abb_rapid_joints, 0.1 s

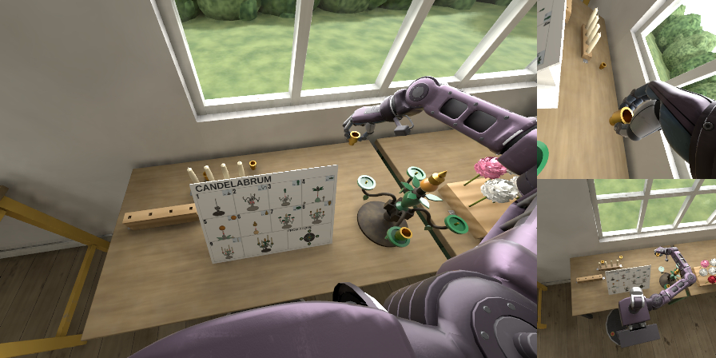R joints 85 74 -91 86 109 -51 -46, 514 -368 280, 9 -9 -99, 69 73 0, 23, tips 13 22 104, 20 57 105, 5 59 104, -8 36 47, -18 35 43. Torso joints 787. Base. Camera 121 -18 697, 56 -11 -82, -19 -98 0
MoveAbsJ [85.4,74.2,-91.5,85.5,109.1,-51.4,-45.7], vmax, fine, tool0;
g_MoveTo 22.8;
Set_thumb [12.7,22.4,103.7];
Set_index [20.2,56.9,104.9];
Set_middle [5.4,58.7,104.4];
Set_ring [-8.1,36.1,46.8];
Set_little [-18.4,35.1,42.5];
Set_torso [786.7];
Set_base [0.0,0.0,0.0];

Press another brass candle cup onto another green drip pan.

MoveAbsJ [85.4,74.2,-91.5,85.5,109.0,-51.4,-45.6], vmax, fine, tool0;
g_MoveTo 7.9;
Set_thumb [11.7,30.4,102.7];
Set_index [18.8,52.1,103.8];
Set_middle [5.3,53.5,102.7];
Set_ring [-8.2,36.2,46.6];
Set_little [-18.2,35.2,42.5];
Set_base [-6.4,1.4,-5.2];
